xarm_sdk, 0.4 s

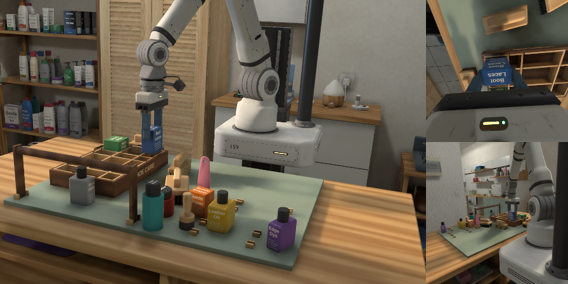R 429 -220 119, 0 0 -100, 100 -3 0, 57. Base. Camera 1525 320 440, -92 -30 -27, -32 95 5
arm.set_servo_cartesian([429.0, -220.4, 118.7, -179.9, -0.1, 88.4])
arm.set_gripper_position(444)
base.move(0.0, 0.0, 0.0)

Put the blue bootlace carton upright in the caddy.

arm.set_servo_cartesian([429.2, -220.0, 108.2, -179.9, -0.4, 88.6])
arm.set_gripper_position(412)
